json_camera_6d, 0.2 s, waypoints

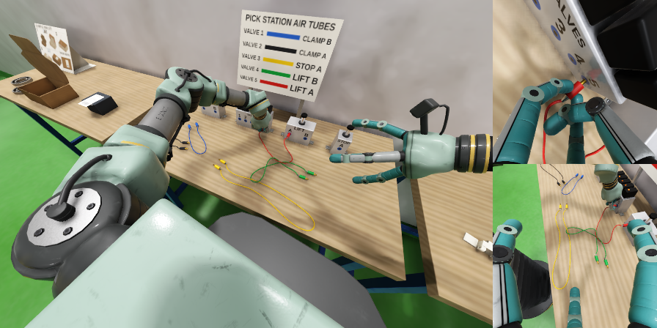R 247 -23 383, -63 -4 78, 77 -15 62, 142, tips 0 -82 147, 71 41 147, -71 41 147. L 83 -186 846, 17 18 97, 40 -91 10, 19, tips 0 -28 101, 12 -4 146, -12 -3 145. Base. Head 33 52. Camera 606, 0 -62 -79
{"right": {"position": [0.247, -0.023, 0.383], "rotation": [-0.088, -0.988, -0.127, 0.774, -0.148, 0.616], "gripper": 0.142, "thumb": [0.000, -0.082, 0.147], "index": [0.071, 0.041, 0.147], "middle": [-0.071, 0.041, 0.147]}, "left": {"position": [0.083, -0.186, 0.846], "rotation": [-0.899, -0.373, 0.231, 0.403, -0.910, 0.100], "gripper": 0.019, "thumb": [0.000, -0.028, 0.101], "index": [0.012, -0.004, 0.146], "middle": [-0.012, -0.003, 0.145]}, "base": [0.000, 0.000, 0.000], "head": [0.569, 0.905]}

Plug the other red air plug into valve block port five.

{"right": {"position": [0.246, -0.024, 0.383], "rotation": [-0.088, -0.988, -0.128, 0.774, -0.149, 0.615], "gripper": 0.142, "thumb": [0.000, -0.082, 0.147], "index": [0.071, 0.041, 0.147], "middle": [-0.071, 0.041, 0.147]}, "left": {"position": [0.083, -0.189, 0.848], "rotation": [-0.892, -0.262, 0.369, 0.326, -0.938, 0.122], "gripper": 0.004, "thumb": [0.000, -0.028, 0.102], "index": [-0.003, 0.000, 0.138], "middle": [0.004, 0.000, 0.138]}, "base": [0.000, 0.000, 0.000], "head": [0.569, 0.905]}
